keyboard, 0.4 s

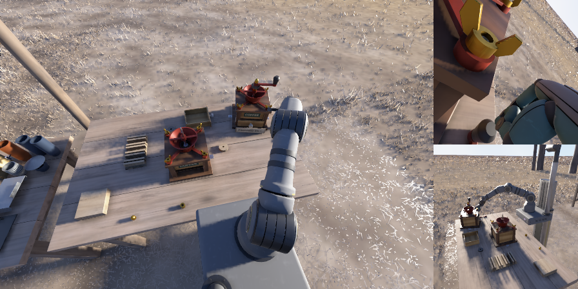R 350 671 665, -1 100 0, 39 0 92, 0, tips 20 39 69, 14 44 106, 5 37 63. Base. Head -11 54. Camera 1526, 0 81 58, 100 0 0

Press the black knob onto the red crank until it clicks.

> d1 f4 s3 i5 l3 thumb -1 -1 -1 index 1 -2 0
